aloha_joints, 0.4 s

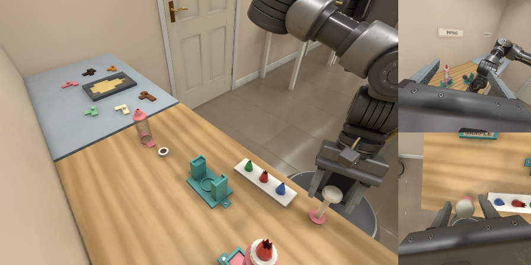R joints 100 9 -109 106 -70 -16 -3, 541 -57 102, 36 5 -93, 15 -99 0, 62. L joints 70 54 -29 139 -49 -10 -71, 471 137 459, 53 -84 -7, -84 -53 -9, 110. Torso joints 763. Base. Camera 903 -94 536, -54 -52 -67, -66 75 -6
[1.219, 0.948, -0.507, 2.435, -0.858, -0.173, -1.241, 1.00, 1.753, 0.163, -1.903, 1.853, -1.214, -0.286, -0.050, 0.56, 0.763, 0.000, 0.000, 0.000]

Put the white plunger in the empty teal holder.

[1.218, 0.949, -0.506, 2.435, -0.857, -0.172, -1.241, 1.00, 1.741, 0.160, -1.908, 1.846, -1.209, -0.295, -0.055, 0.44, 0.763, 0.000, 0.000, 0.000]
